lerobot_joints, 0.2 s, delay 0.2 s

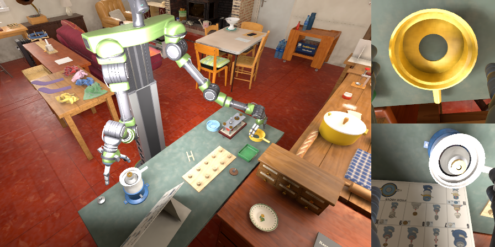R joints 35 9 133 -23 -107 -158, 384 -478 1067, 0 0 -100, -34 94 0, 126, tips 0 -75 145, 12 74 147, -12 74 146. L joints 23 37 46 -36 -63 -113, 636 525 826, -1 0 -100, 19 98 -1, 126, tips 0 75 145, 12 -74 147, -12 -74 147. Torso joints 666. Base. Camera 1051 -612 1875, -55 51 -66, 69 72 -3
{"right_j1.pos": 34.5, "right_j2.pos": 9.2, "right_j3.pos": 133.0, "right_j4.pos": -22.9, "right_j5.pos": -106.6, "right_j6.pos": -158.1, "right_grip.pos": 100, "right_thumb_x.pos": 0.0, "right_thumb_y.pos": -74.9, "right_thumb_z.pos": 145.4, "right_index_x.pos": 11.5, "right_index_y.pos": 73.9, "right_index_z.pos": 146.9, "right_middle_x.pos": -11.5, "right_middle_y.pos": 74.4, "right_middle_z.pos": 146.3, "left_j1.pos": 23.5, "left_j2.pos": 37.0, "left_j3.pos": 45.8, "left_j4.pos": -36.4, "left_j5.pos": -63.1, "left_j6.pos": -113.3, "left_grip.pos": 100, "left_thumb_x.pos": 0.0, "left_thumb_y.pos": 75.2, "left_thumb_z.pos": 145.4, "left_index_x.pos": 11.5, "left_index_y.pos": -74.1, "left_index_z.pos": 146.5, "left_middle_x.pos": -11.5, "left_middle_y.pos": -74.1, "left_middle_z.pos": 146.5, "t1.pos": 665.7, "forward.pos": 0.0, "left.pos": 0.0, "turn_left.pos": 0.0}

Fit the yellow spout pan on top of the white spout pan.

{"right_j1.pos": 34.6, "right_j2.pos": 9.2, "right_j3.pos": 133.0, "right_j4.pos": -22.9, "right_j5.pos": -106.6, "right_j6.pos": -158.2, "right_grip.pos": 100, "right_thumb_x.pos": 0.0, "right_thumb_y.pos": -74.6, "right_thumb_z.pos": 145.5, "right_index_x.pos": 11.5, "right_index_y.pos": 73.8, "right_index_z.pos": 147.0, "right_middle_x.pos": -11.5, "right_middle_y.pos": 74.5, "right_middle_z.pos": 146.2, "left_j1.pos": 23.4, "left_j2.pos": 39.1, "left_j3.pos": 37.5, "left_j4.pos": -39.0, "left_j5.pos": -57.8, "left_j6.pos": -108.3, "left_grip.pos": 100, "left_thumb_x.pos": 0.0, "left_thumb_y.pos": 75.2, "left_thumb_z.pos": 145.4, "left_index_x.pos": 11.5, "left_index_y.pos": -74.1, "left_index_z.pos": 146.5, "left_middle_x.pos": -11.5, "left_middle_y.pos": -74.1, "left_middle_z.pos": 146.5, "t1.pos": 665.7, "forward.pos": 0.0, "left.pos": 0.0, "turn_left.pos": 0.0}
